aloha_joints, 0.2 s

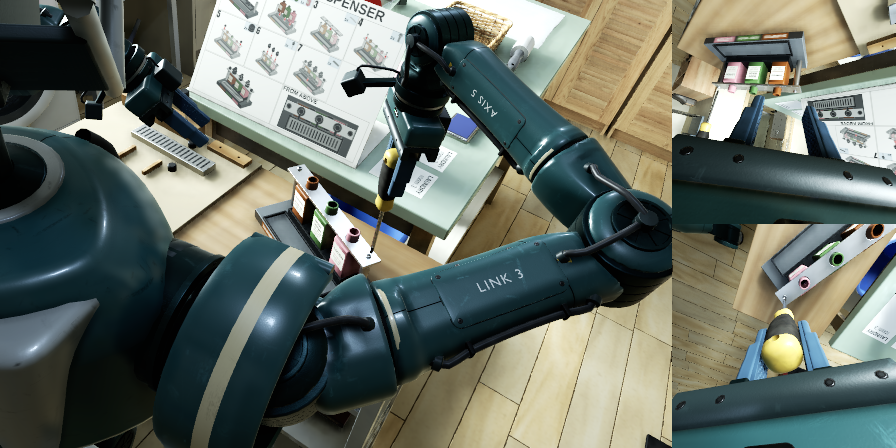R joints 112 51 -95 105 -73 98 -66, 433 -229 1080, 0 1 -100, 87 50 0, 33. L joints 91 59 -91 122 87 -44 5, 453 96 1020, 35 -62 -70, 87 50 0, 45. Torso joints 388. Base. Camera -166 -300 1536, 71 16 -69, 37 -91 16
[1.593, 1.029, -1.589, 2.135, 1.526, -0.771, 0.079, 0.41, 1.954, 0.898, -1.657, 1.832, -1.277, 1.710, -1.148, 0.30, 0.388, 0.000, 0.000, 0.000]

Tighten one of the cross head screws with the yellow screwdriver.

[1.592, 1.029, -1.590, 2.135, 1.524, -0.769, 0.079, 0.41, 1.913, 0.899, -1.610, 1.828, -1.295, 1.734, -1.647, 0.00, 0.389, 0.000, 0.000, 0.000]
